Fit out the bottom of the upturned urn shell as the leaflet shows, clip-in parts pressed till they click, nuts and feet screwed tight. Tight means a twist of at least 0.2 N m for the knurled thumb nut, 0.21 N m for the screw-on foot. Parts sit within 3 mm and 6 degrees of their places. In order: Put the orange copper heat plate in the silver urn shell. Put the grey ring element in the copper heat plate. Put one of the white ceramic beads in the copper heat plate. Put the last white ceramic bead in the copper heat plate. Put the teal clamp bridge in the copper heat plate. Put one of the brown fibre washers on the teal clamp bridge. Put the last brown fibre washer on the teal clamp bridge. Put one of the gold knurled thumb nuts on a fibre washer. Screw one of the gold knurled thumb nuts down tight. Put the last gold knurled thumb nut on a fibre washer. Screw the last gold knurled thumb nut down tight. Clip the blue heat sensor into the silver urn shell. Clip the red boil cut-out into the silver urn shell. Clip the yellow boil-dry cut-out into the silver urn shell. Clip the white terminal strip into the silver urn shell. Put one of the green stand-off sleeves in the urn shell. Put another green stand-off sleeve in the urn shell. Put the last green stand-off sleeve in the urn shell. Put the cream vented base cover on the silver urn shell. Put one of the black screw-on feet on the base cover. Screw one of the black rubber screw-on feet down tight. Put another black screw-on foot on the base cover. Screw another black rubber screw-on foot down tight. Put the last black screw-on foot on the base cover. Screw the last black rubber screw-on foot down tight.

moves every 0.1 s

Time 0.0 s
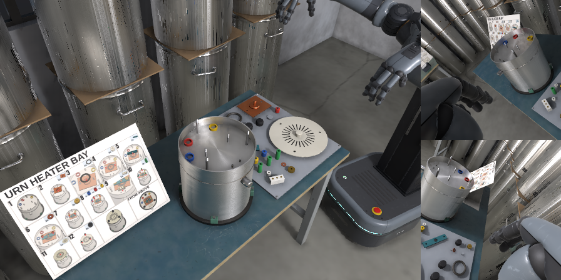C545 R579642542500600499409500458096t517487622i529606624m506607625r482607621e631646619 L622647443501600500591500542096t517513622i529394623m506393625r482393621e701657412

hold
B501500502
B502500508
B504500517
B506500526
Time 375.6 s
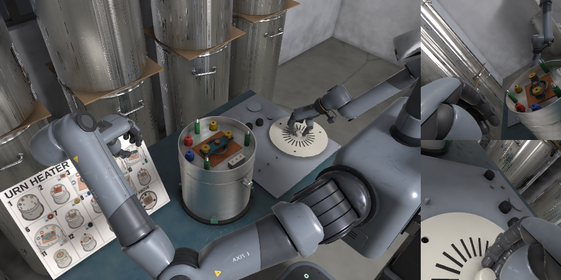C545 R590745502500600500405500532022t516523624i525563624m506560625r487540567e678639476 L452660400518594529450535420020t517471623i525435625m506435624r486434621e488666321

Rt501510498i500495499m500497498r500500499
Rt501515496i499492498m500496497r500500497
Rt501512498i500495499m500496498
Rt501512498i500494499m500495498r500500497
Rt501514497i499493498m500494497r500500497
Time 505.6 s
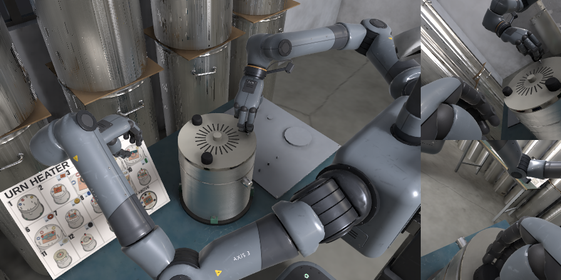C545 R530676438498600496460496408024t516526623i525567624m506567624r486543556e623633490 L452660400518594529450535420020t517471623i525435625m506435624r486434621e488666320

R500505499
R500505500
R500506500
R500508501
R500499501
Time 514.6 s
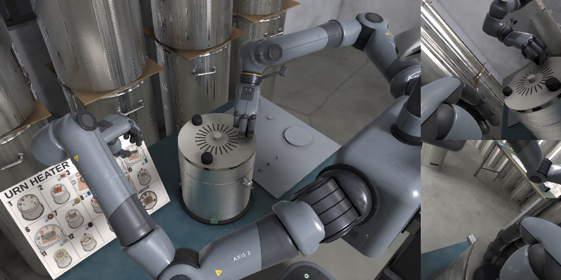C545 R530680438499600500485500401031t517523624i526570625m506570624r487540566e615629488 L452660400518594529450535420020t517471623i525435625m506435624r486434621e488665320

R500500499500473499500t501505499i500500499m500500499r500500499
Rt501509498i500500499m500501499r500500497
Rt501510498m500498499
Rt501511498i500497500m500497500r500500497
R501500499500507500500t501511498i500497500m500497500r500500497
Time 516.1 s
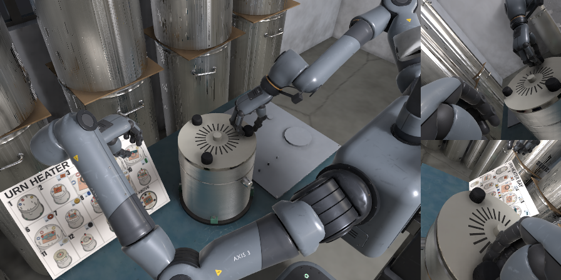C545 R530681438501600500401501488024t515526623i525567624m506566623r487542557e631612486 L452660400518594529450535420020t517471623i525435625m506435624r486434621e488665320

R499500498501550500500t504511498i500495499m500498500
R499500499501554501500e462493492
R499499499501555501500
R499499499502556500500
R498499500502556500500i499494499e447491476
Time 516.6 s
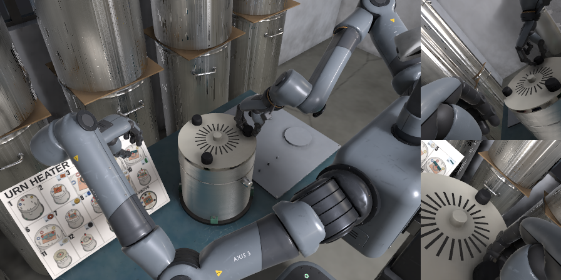C545 R530681438501600499436501577023t516527623i525567625m506565624r486542556e611609481 L452660400518594529450535420020t517471623i525435625m506435624r486434621e488665320

R498499500502540501500t501505499i500497499m500499500
R499499500502511501500t500501500i500501500m500501500
R499500501501483500500t501499500
R499500501500462500500t501498500i500502500m500502500
R499500501499451501500t501498500i500502500m500502500e546506519
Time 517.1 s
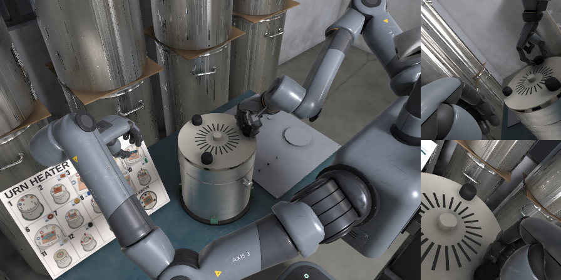C545 R529681438501600500439501579027t516525624i526569625m506567624r486542556e609609480 L452660400518594529450535420020t517471623i525435625m506435624r486434621e488665320

R500500500499448501500t500498500i500503500m500503500
R501500500500447501500t500497500i500503500m500504500
R500499500500447501500t499497500m500503500e539505508
R500499500499451501500t500498500m500502500r500499503e527493500
R500499500499458501500i500501500m500502500r500498506
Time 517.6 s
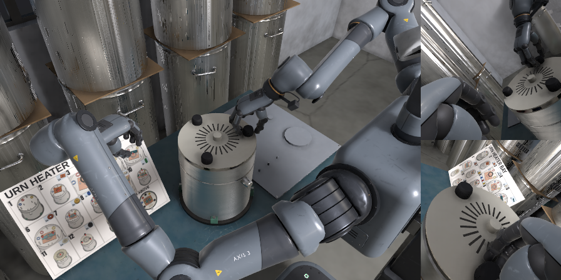C545 R530681438501600501400501494034t516521624i526572625m506571624r487542557e630611485 L452660400518594529450535420020t517471623i525435625m506435624r486434621e488665320

R499498500499463501500m500502501r500497507
R499499500499464500500r500499506
R500500500500464500500r500500505e492520507
R500500500500464500500e489538512
R501500500500459500500
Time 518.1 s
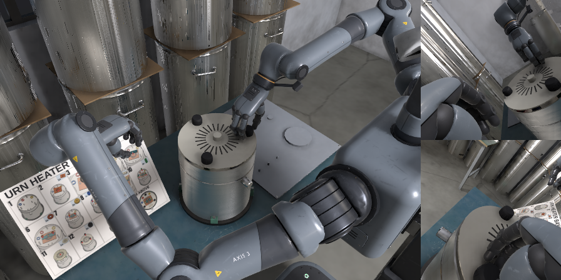C545 R529681438500600501427500431036t516521624i526573625m506573625r487540566e628618488 L452660400518594529450535420020t517471623i525435625m506435624r486434621e488665320

R501500500500452500500t500502500i500499500m500498500r500500501
R501500499500448499500t500507500i499493500m500493500
R500500499500448499500t500508500i499492500m500492500
R500500499500463499500t501505499i500498499m500498499
R501500499500484499500t501507498i500500499m500499498r500500497
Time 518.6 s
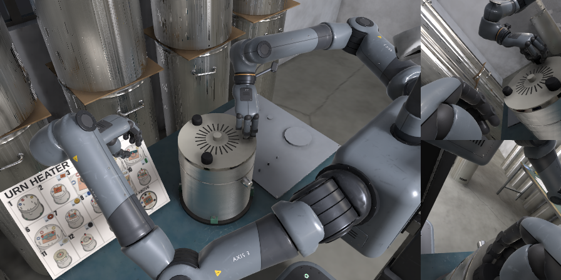C545 R530681438499600499505499400026t517524624i525567625m506566625r487540567e610631486 L452660400518594529450535420020t517471623i525435625m506435624r486434621e488665320

Rt500510497i500499499m500499498
Rr500500497
R500500499t500510498i500497500m500498500r500500497
R500500499501517499500t501510498m500497500r500500497e512491503
R500500499501539499500r500500497
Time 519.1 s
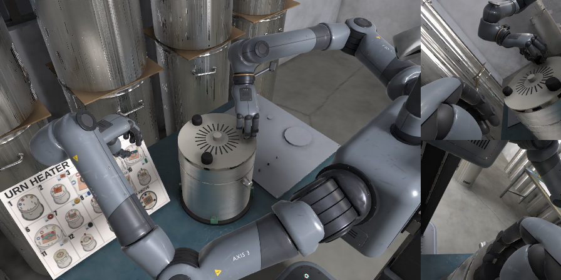C545 R530681438500600499498499400025t517526623i525567624m506567624r487540562e612630487 L452660401519594529450535420020t517471623i525435625m506435624r486434621e488666320

R500500499501552500500r500500497
R500500500501555500500e541471502
R500500500501550500500r500501497
R499500500501543501500e524471495
R499500500500539501500
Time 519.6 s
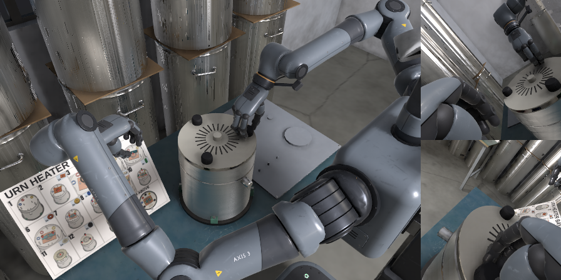C545 R530681438501600501419501442024t517526623i525567624m506567624r487541558e630616487 L452660400518594529450535420020t517471623i525435625m506435624r486434621e488666320

R500500500500538500500r500501499e507484495
R500500500500538500500
R499500500501540500500
R500500501501546500500e481499498
R500500501501552500500
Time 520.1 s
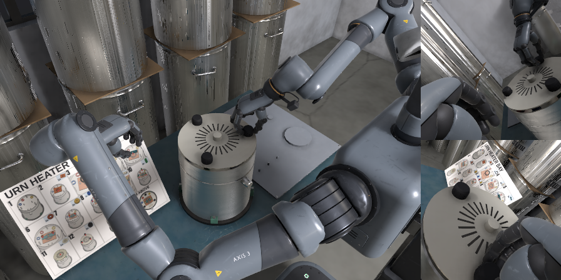C545 R530681438501600500401501516024t517527623i525568624m506567624r487542557e628612486 L452660400518594529450535420020t517471623i525435625m506435624r486434621e488666320

R499500501501555500500e456492490
R499500501501555500500
R500500502501555500500e449490479
R500500502501550500500t501506499r500501500
R500500501501525499500t500502500i500499500m500499500r500501500
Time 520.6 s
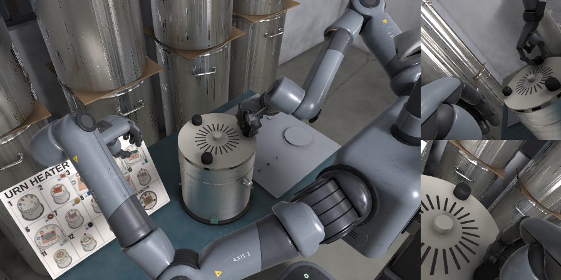C545 R529681438499600500461500592024t517526623i525567624m506567624r487542557e603609478 L452660400518594529450535420020t517471623i525435625m506435624r486434621e488665320

R500500501500496499500t500500499i500501500m500501500r500499500
R500500502499471499500t501499500i500502500m500502500r500499500
R501501501499455499500t501499500i500503500m500503500e541504518
R501501500499448500500t500499500i500504500m500503500
R501500500499447500500t499498500m500503500e548509515
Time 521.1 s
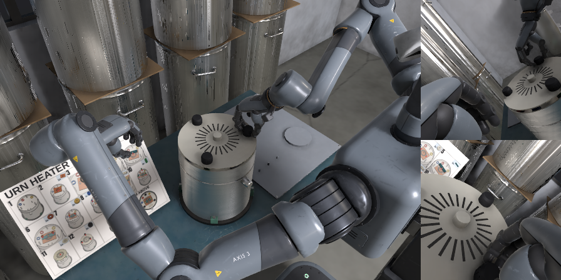C545 R529681438500600500419500559030t518523624i526570624m506570624r487542557e617611483 L452660400518594529450535420020t517471623i525435625m506435624r486434621e488666320

R500500500499447500500
R500500500499448501500i500501500m500502500r500499504e534500504
R500499500499454501500i500501500r500499505e521491498
R500498500499460501500r500500507
R499499500499464501500m500501500r500500506
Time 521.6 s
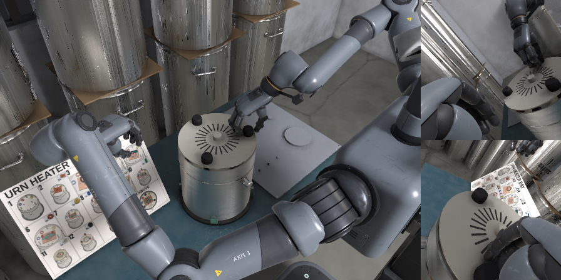C545 R530681438501600501404501472035t517521624i526572624m506572624r487541562e631610485 L452660400518594529450535420020t517471623i525435625m506435624r486434621e488666320

R499499500499465500500i500501500e495511504
R500500499499464500500r500499503e490530510
R500500500499461500500e485540511
R501500500500455500500
R501500499500450499500t500504500i500497500m500497500
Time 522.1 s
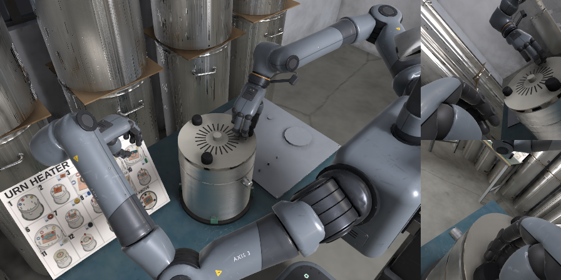C545 R530681438499600501448500415036t517521624i526573624m506573624r487540567e624624489 L452660400518594529450535420020t517471623i525435625m506435624r486434621e488665320

R500499499500447499500t500510500i499491500m500491500
R499499499499453499500t500502500i500499500m500500501e460516491
R500500499499474499500t500504499i500500499m500500499r500500499
R500500499500492500500t500508498i500501500m500500499r500500497
R500500500501499500500t500511498i500498500
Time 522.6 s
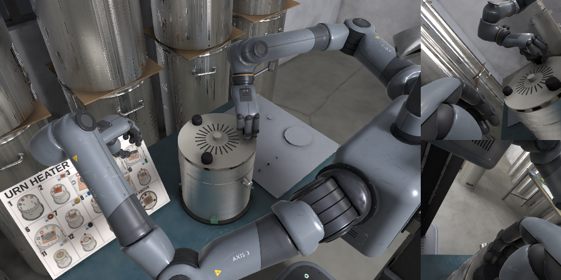C545 R530681438500600499508499400030t518524624i526570624m506570624r487540566e609631486 L452660400518594529450535420020t517471623i525435625m506435624r486434621e488665320

Rt500511498i500497500m500497500r500500497
R500500498501507499500t500511497i500496499m500497499r500500497
R500500498501528499500m500497499r500500497e523491506
R500500498501547500500t500511498r500500497
R500499499501555500500m500498500r500500497e542476505
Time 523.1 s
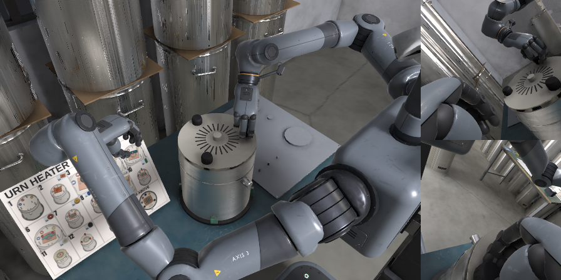C545 R530681438500600500470501404025t517526623i525567624m506567623r487540561e618628488 L452660401519594529450535420020t517471623i525435625m506435624r486434621e488666320

R500500499500554500500e536467499
R499500499500547501500t502510498i500497500r500501498
R499500499500540501500m500497499r500501498
R499500500500538501500
R499500500500539500500e504487496
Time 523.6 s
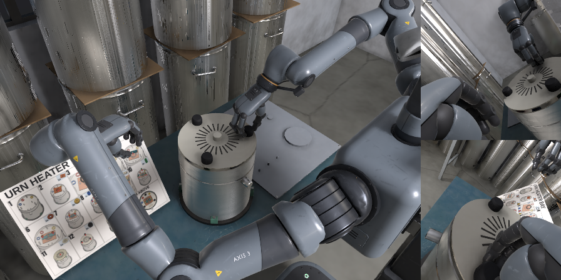C545 R530681438501600500408501460024t517527624i525567624m506567624r487541557e632615487 L452660400518594529450535420020t517471623i525435625m506435624r486434621e488665320

R499500500500540500500r500501499
R499500500501543501500
R499500500501549501500e475499497
R499500501501553500500
R499500501501555500500e452491487
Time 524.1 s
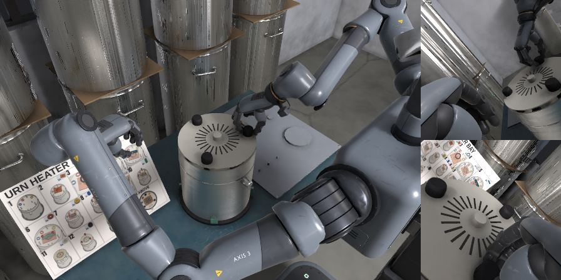C545 R530681438500600499411501545024t517527624i525568624m506567624r487542557e622612485 L453660400518594529450535420020t517471623i525435625m506435624r486434621e488666320

R499500501501555500500
R499500502501555500500e449492477
R499500502502539499500t501505499i500499500m500499500
R499500501502510499500t500501500i500501500m500501500
R500500502500483499500t501499500
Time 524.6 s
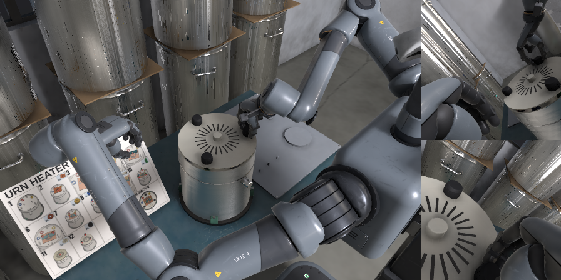C545 R529681438500600500464500593026t516526624i525567624m506568624r487542557e602609477 L452660400518594529450535420020t517471623i525435625m506435624r486434621e488666320

R500501502499461499500t501499500i500502500m500502500
R501501502500450500500t500498500i500503500m500503500e546506519
R502500501500447500500t499498500i500504500m500503500
R501500500500446500500t499498499
R500500500499446500500m500501500r500499502e540505508
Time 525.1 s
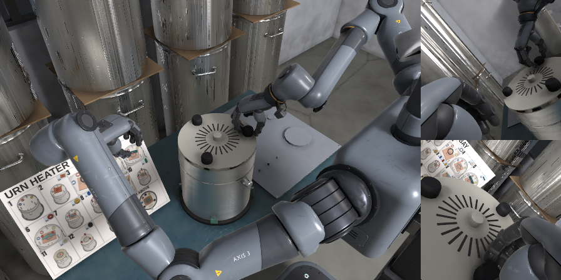C545 R529681438501600500405501532033t517522624i526571624m506571624r487542557e624613485 L452660400518594529450535420020t517471623i525435625m506435624r486434621e488666320

R500499500499451501500i500501500m500501500r500499505e528496501
R500499500499458501500t500499500m500502500r500500506e514490497
R500499500499462501500i500501500m500502500r500499506
R499499500499463501500m500501500r500499505
R499499500500464500500m500500501r500499504e492520507
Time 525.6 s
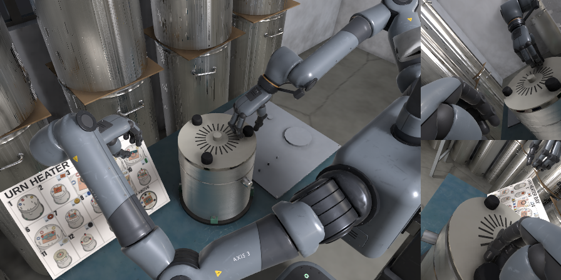C545 R530681438500600500412500453036t517520623i526573624m506573624r487540564e631611485 L452660400518594529450535420020t517471623i525435625m506435624r486434621e488666320

R500499500500464500500m500500501e487538511
R501500500499458500500
R501500500499452500500t500501500m500499500
R500499499500449500500t500506500i499494500m500493500
R500500499500448499500t500511500i499489500m500489500
